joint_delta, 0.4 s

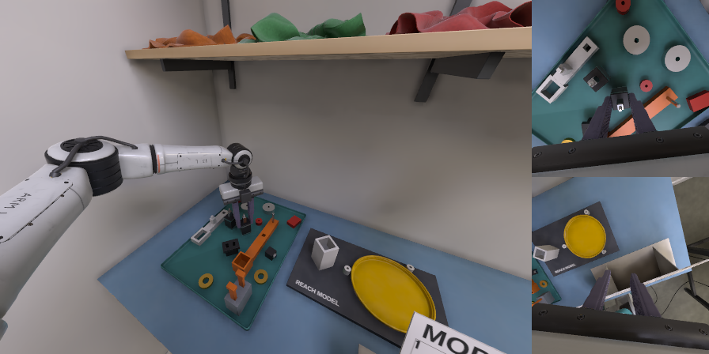R joints 142 64 -108 115 -57 108 -87, 334 -299 323, 0 0 -100, -65 -76 1, 40. L joints 95 36 -107 75 -83 77 -99, 556 245 56, 0 0 -100, 69 -72 0, 36. Torso joints 339. Base. Camera 155 29 530, 80 27 -54, 32 -95 0

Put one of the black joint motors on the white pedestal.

R501501500501500500500500 L510502504504503511501464 B500500500
